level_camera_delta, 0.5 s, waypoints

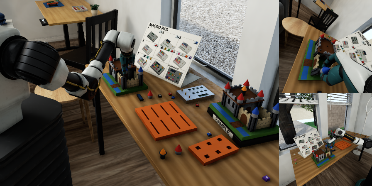R -77 597 1269, 0 100 -1, -3 1 100, 16, tips 15 31 124, 23 61 125, 6 62 125, -10 43 56, -22 42 51. Base. Camera 728, 0 50 87, 100 0 0

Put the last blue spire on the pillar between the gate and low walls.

R497499503501500500485t500511497i500495499m500494498r499500500l500500500 B500500500
